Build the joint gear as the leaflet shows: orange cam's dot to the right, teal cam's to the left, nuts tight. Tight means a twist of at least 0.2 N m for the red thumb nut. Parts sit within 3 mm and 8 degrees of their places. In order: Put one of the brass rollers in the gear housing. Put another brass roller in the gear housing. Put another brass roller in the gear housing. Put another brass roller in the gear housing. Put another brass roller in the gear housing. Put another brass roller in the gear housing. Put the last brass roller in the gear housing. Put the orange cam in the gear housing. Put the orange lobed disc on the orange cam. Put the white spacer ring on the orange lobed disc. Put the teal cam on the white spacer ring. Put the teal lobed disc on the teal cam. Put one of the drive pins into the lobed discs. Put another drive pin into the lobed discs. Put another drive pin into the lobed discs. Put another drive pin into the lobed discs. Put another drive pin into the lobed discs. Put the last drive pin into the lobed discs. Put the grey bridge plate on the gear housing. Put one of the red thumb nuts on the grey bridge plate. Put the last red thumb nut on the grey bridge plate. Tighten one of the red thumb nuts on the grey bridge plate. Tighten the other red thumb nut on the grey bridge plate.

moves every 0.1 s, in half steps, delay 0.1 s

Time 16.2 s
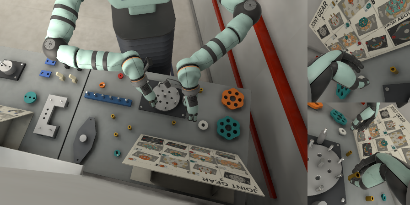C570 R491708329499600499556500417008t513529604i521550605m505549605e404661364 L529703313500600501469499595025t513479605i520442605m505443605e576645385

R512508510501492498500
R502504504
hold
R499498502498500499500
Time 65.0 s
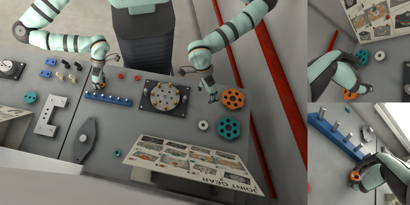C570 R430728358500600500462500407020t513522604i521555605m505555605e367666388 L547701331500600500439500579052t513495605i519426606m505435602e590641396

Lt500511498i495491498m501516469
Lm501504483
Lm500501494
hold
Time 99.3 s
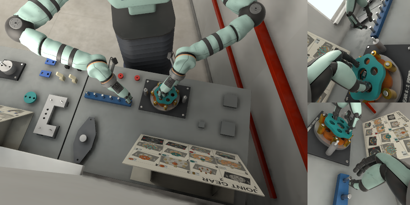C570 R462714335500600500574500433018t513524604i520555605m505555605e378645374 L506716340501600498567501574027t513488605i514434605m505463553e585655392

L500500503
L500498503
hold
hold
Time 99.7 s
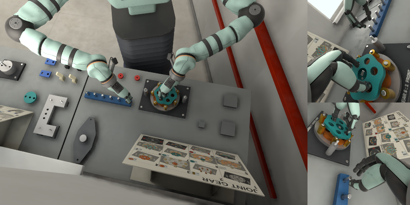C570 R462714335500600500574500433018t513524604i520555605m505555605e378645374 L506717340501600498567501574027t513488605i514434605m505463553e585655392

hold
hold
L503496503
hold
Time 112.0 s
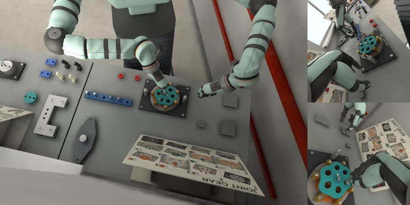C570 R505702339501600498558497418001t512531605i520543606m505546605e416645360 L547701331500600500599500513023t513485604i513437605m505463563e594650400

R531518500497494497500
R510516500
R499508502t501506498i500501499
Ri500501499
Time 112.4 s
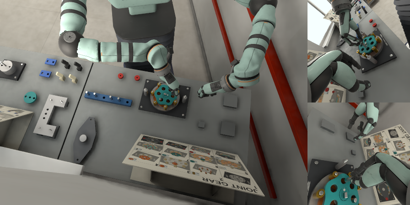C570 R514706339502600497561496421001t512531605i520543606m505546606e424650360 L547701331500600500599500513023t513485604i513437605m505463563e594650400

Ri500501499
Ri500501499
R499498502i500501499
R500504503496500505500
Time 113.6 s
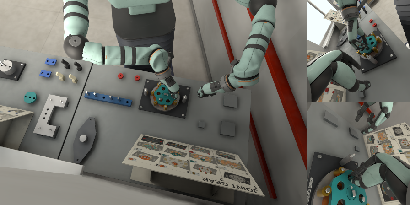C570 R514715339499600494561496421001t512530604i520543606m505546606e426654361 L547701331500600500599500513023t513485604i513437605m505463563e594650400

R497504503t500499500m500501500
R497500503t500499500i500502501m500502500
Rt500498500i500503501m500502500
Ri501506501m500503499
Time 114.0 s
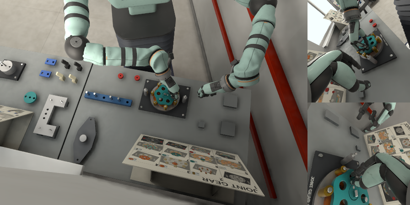C570 R514716339499600494561496421005t512528605i520543606m506548606e427656361 L547701331500600500599500513023t513485604i513437605m505463563e594650400

Rt501494499i500512501m500506499
Ri500511500m500506500
Rt501497500i500511500
Ri500505498
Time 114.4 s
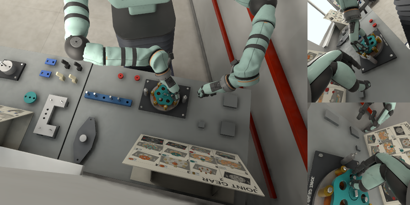C570 R514716339499600494561496421017t512523604i520552607m506554605e427656361 L547701331500600500599500513023t513485604i513437605m505463563e594650400

Ri500502499
R497494500502500501500i500500499
R497486500
R490478502500506500500
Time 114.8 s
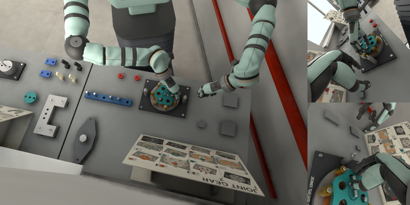C570 R514715339498600494561497421019t513523605i520555606m506555605e427655361 L547701331500600500599500513023t513485604i513437605m505463563e594650400

R472468503500514500500
R449462502501518498500e463470495
R423466502501522498500
R403476501503526500500
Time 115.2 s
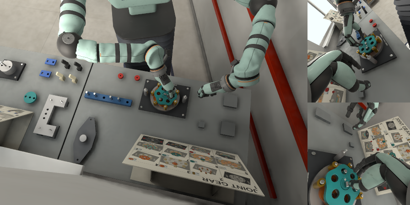C570 R506709339499600495552496415019t513523605i520555605m506555605e422651360 L547701331500600500599500513023t513485604i513437605m505463563e594650400

R398486501503528500500
R398492501503526500500
R396496500503524500500
R396498500503524500500
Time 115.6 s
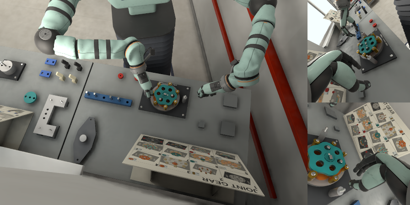C570 R484707339499600497534497406019t513523605i520555605m506555605e405647362 L547701331500600500599500513023t513485604i513437605m505463563e594650400

R396500500503524500500e425482529
R396500500502526501500
R398504501503526500500
R402512502503526500500
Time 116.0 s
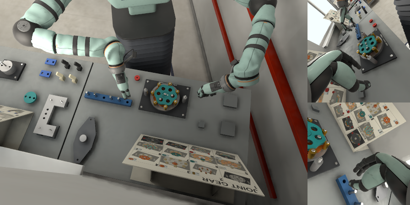C570 R461707339500600498516498401019t513523605i520555605m506555605e387644368 L547701331500600500599500513023t513485604i513437605m505463563e594650400

R413520501503524500500
R435522501503522500500
R463522501502516501500
R485516503
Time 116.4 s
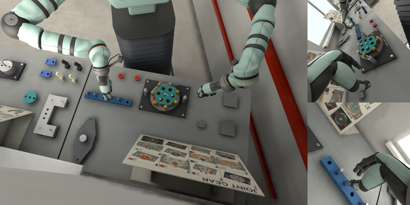C570 R444712339501600500499500400019t513523605i520555605m506555605e375644376 L547701331500600500599500513023t513485604i513437605m505463563e594650400

R496506502499504502500
R499500502
R500498503500500500500
hold
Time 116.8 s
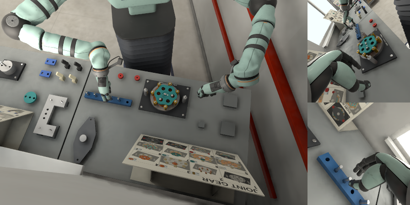C570 R443714339500600500496500400019t513523605i520555605m506555605e374645376 L547701331500600500599500513023t513485604i513437605m505463563e594650400

hold
R499506502
R499514502
R500518503
R500518503t500503500i500497500m500497500
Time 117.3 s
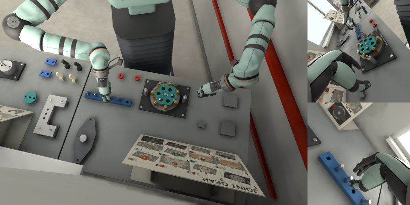C570 R443716339500600500496500400019t513523605i520555605m506555605e375646376 L547701331500600500599500513023t513485604i513437605m505463563e594650400

R500514503t500506500i500495500m500494500
R500506503i500495500
Rt500505500i500495500m500494500
Rt500505500i500495500m500494500
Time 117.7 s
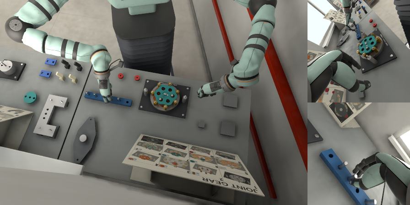C570 R443719339500600500496500400010t513528605i520551605m506550606e375649376 L547701331500600500599500513023t513485604i513437605m505463563e594650400

Rt500505500i500494500m500494500
Rt500501500i500496500
Rt500505498i500498499m500498498
Rt501509496i499498498m499498497
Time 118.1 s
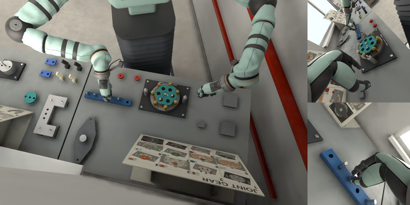C570 R443719339500600500496500400003t513530605i520547606m506545606e375649376 L547701331500600500599500513023t513485604i513437605m505463563e594650400

R499496502t501509497
R499486502t501509498i499495498m500496499
R500476503t500507498i499493498
R500470503500498500500
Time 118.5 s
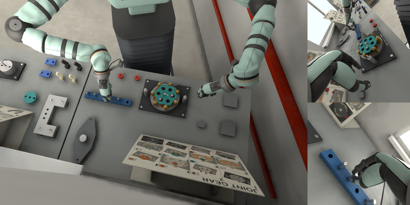C570 R443718339500600500496500400001t513532604i520548606m505545605e375648376 L547701331500600500599500513023t513485604i513437605m505463563e594650400

R503466503500496500500
R514454501500492500500e507470495
R531446500497486500500
R558448496497482500500
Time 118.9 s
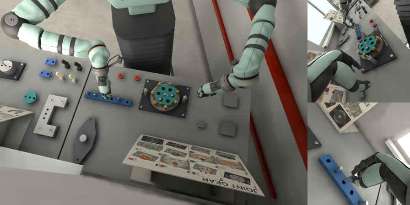C570 R445711339500600500500500400001t513531605i521547606m506544605e375643376 L547701331500600500599500513023t513485604i513437605m505463563e594650400

R580458494500478500500
R593470494500478500500
R596480493498480499500
R596488493497482497500
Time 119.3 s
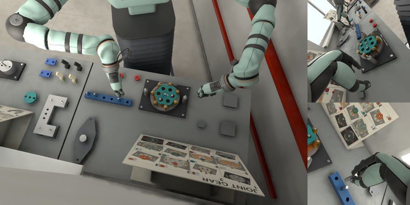C570 R461702337500600499515499401001t513531605i521547606m506544605e385640369 L547701331500600500599500513023t513485604i513437605m505463563e594650400

R598492495497482497500
R598494495498482499500e583508472
R596498493498482499500e583508478
R597502492497480497500
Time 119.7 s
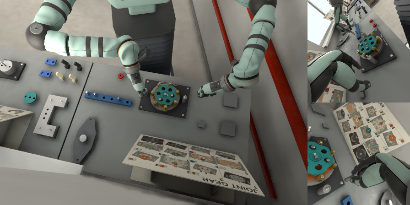C570 R483701335500600498529498404001t513531605i521547606m506544605e402642362 L547701331500600500599500513023t513485604i513437605m505463563e594650400

R593508494497480497500
R576514495497482497500
R558518496497486497500
R530518499497490497500
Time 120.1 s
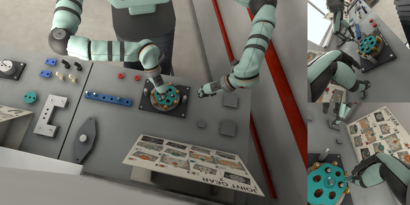C570 R503703333501600497543497410001t513531605i521547606m506544605e419646360 L547701331500600500599500513023t513485604i513437605m505463563e594650400

R507516501
R499508502
Rt501508498m500498499
hold
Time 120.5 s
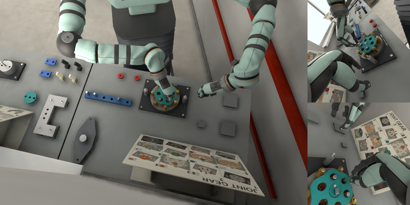C570 R508706333501600496547496412001t513531605i521547606m506544605e422649360 L547701331500600500599500513023t513485604i513437605m505463563e594650400

hold
hold
hold
R496498502
hold
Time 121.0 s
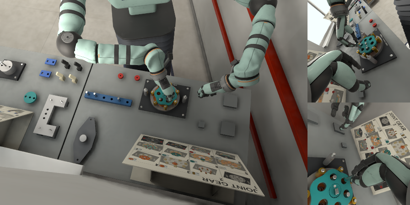C570 R508707333502600496546496412001t513532605i521547606m506544605e422649360 L547701331500600500599500513023t513485604i513437605m505463563e594650400

R497496500
hold
hold
R497502503500500503500
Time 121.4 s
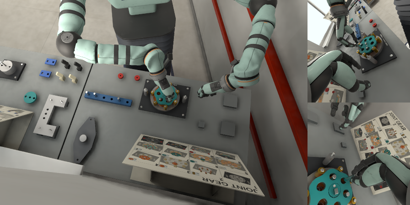C570 R508707333502600496546496412001t513532605i521547606m506544605e422649360 L547701331500600500599500513023t513485604i513437605m505463563e594650400

R497510503
R497514503500500503500
R495516503
R495518503
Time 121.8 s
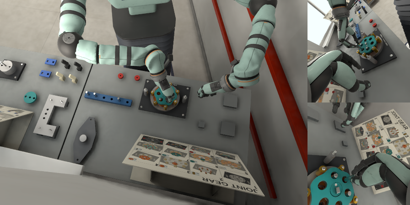C570 R508709333500600497546497411001t513532605i521547606m506544605e423651360 L547701331500600500599500513023t513485604i513437605m505463563e594650400

R495520503
R497518503
R502516501t501507498i498495499m500499500
R500512500t500502500i499498500
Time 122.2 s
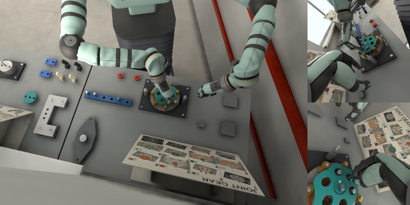C570 R507714333499600497547497412001t513532605i521547606m506544605e423654360 L547701331500600500599500513023t513485604i513437605m505463563e594650400

R499506502t500499500i500500499m500501500
R497500503t500499500i500501500
Rt500498500i500502500m500502500
Rt500498500i500502500m500503500
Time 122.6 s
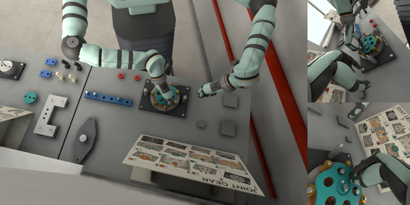C570 R508716333499600497547497412004t513530605i521548606m506545606e424655361 L547701331500600500599500513023t513485604i513437605m505463563e594650400

Rt500495499i500505499m500508499
Rt500495499i500506499m500509499
Rm500507500
hold
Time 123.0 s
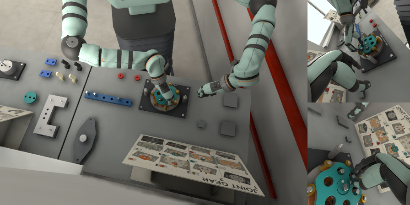C570 R507716333499600497547497412014t513526605i521553605m506552605e424655361 L547701331500600500599500513023t513485604i513437605m505463563e594650400

R496494502
R496488502
R487480503500506500500
R462476505500514500500
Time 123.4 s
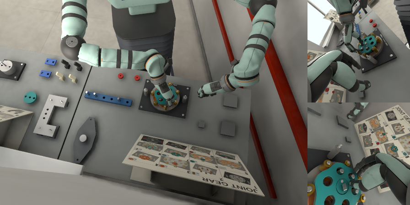C570 R507715333500600497547497412019t513524604i521555605m506555605e423655360 L547701331500600500599500513023t513485604i513437605m505463563e594650400

R435476506501518498500i499500500m499500500e454478499
R411482507503524500500e436476502
R397486509503526500500e426482509
R391492509503526500500e420486515
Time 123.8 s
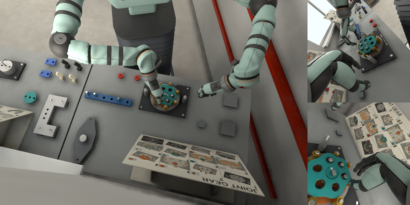C570 R495711334500600497534497406019t513524604i520555605m505555605e413650360 L547701331500600500599500513023t513485604i513437605m505463563e594650400

R391496509502526501500e422486519
R391500509502526501500e423488525
R394502509503526500500e425488529
R403506508503526500500
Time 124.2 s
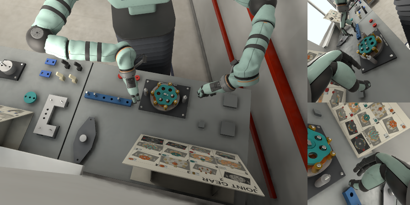C570 R471710335500600498515498401019t513524604i520555605m505555605e395647365 L547701331500600500599500513023t513485604i513437605m505463563e594650400

R418512508503522503500
R447514505502516501500
R473512504502510501500
R489506504
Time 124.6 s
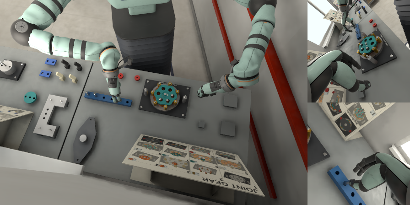C570 R454713336501600499499499400019t513524604i520555605m505555605e383646371 L547701331500600500599500513023t513485604i513437605m505463563e594650400

R497500503500502500500
hold
hold
hold
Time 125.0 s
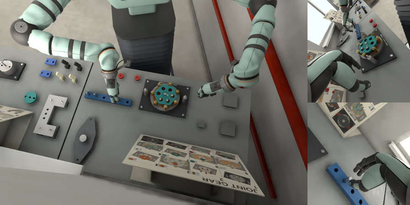C570 R452714337500600500496500400019t513524604i520555605m505555605e382647371 L547701331500600500599500513023t513485604i513437605m505463563e594650400

hold
hold
R502498501
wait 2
R499506502
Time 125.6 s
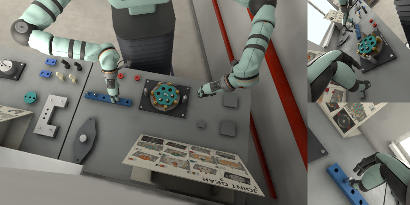C570 R453714337500600500496500400019t513524604i520555605m505555605e383647371 L547701331500600500599500513023t513485604i513437605m505463563e594650400

R499514502
R499518502
R499518504t500502500i500498500m500497500
R499512504t500504500i500496500m500495500
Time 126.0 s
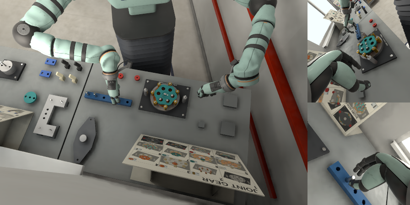C570 R453718337500600500496500400019t513524604i520555605m505555605e383649371 L547701331500600500599500513023t513485604i513437605m505463563e594650400

R500504500
Rt500504500i500496500m500495500
R500498503t500504500i500496500m500495500
Ri500496500m500495500
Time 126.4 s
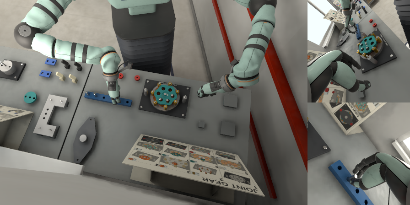C570 R453719337500600500496500400009t513528604i520551605m505549605e383650371 L547701331500600500599500513023t513485604i513437605m505463563e594650400

Rt500504500i500496500m500495500
Rt499499500i500495500m500495500
Rt500502499i500499499m500499499
R499496502t500507498i499499499m500499498
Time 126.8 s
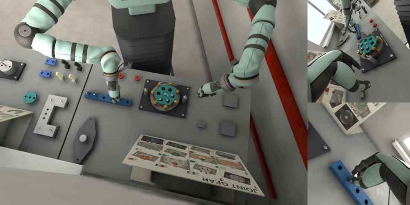C570 R453719337500600500496500400004t513529605i520547606m505544606e383650371 L547701331500600500599500513023t513485604i513437605m505463563e594650400

R499486502t501509497
R500474503i500498499m500498499
R500468503500498500500t500505499i500496499
R507464504499496502500m500497499
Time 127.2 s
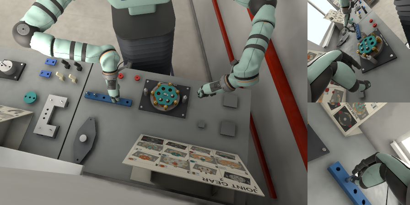C570 R453716337500600500496500400002t513532604i520548605m505545605e383649371 L547701331500600500599500513023t513485604i513437605m505463563e594650400

R527458504499492502500
R550454508500488500500t500506498
R574454511498484499500
R589458514497482500500e568480468
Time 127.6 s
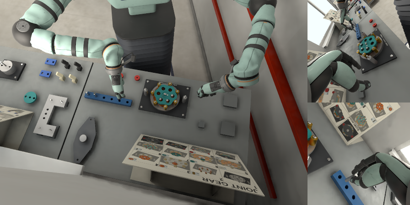C570 R461707338500600499504499400002t513532604i520548605m505544605e386645369 L547701331500600500599500513023t513485604i513437605m505463563e594650400

R597466515497484500500i499495498
R599472514498484499500
R597480515498482499500
R591492515497480497500
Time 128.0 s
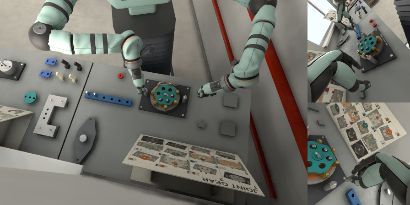C570 R483701340500600498517498401001t513532604i521547605m505544605e403641362 L547701331500600500599500513023t513485604i513437605m505463563e594650400

R572510513497482497500
R548526508497484497500
R525528505498490499500
R506522502498494499500
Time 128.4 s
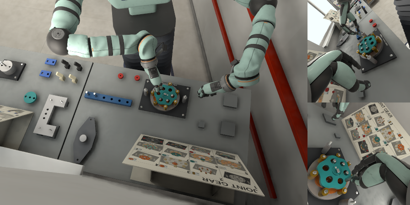C570 R497704342501600496529496404001t513532604i521547605m505544605e416645360 L547701331500600500599500513023t513485604i513437605m505463563e595650400

R496512502
hold
hold
Rt502506499
